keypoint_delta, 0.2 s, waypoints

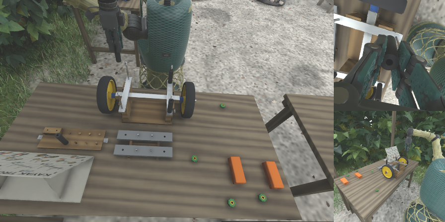R -187 406 614, -1 100 -1, 1 1 100, 18. Base. Camera 768, 6 82 57, 100 -8 0

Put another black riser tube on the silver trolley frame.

R515498521502501510501500493 B500500500
